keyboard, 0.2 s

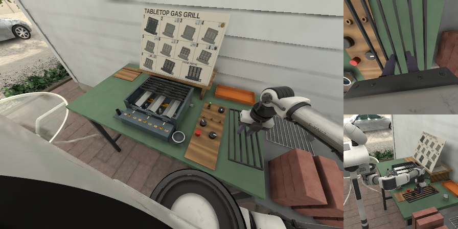R 344 475 286, 0 100 0, 95 0 -31, 30. Base. Head 24 50. Camera 1425, 0 77 64, 100 0 0

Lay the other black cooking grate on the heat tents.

> a36 r31 w16 q9 x29
